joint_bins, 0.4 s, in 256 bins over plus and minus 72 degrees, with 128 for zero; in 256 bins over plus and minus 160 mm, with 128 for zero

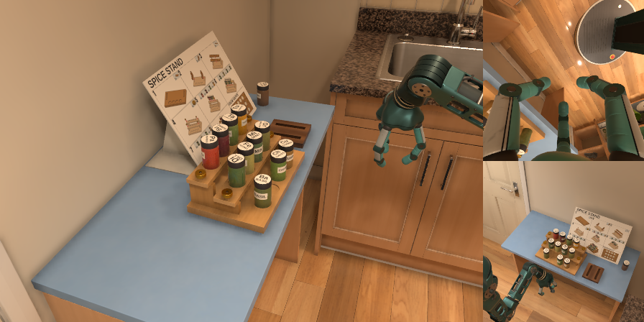R joints -20 -2 115 -33 -89 -129, 392 54 120, 0 0 -100, -80 61 0, 50, tips 0 -33 153, 29 17 153, -29 17 153. Torso joints 829. Base. Camera 68 870 680, 59 -57 -57, -71 -70 -3

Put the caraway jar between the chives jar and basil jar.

128 128 129 128 128 128 86 128 128 128 128 128 128 128 128 128 128 204 122 111
